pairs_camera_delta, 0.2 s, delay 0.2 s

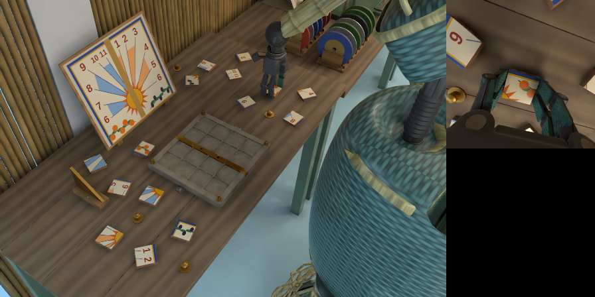R 183 -226 1658, 0 68 73, 55 -62 57, 61. Base. Camera 1095, 0 -67 -74

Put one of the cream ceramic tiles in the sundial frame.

position x=+0 y=-1 z=-2 rotation rx=+0.1 ry=+0.0 rz=+0.0 grip=-8 | base forward=+0 left=+0 turn_left=+0.0
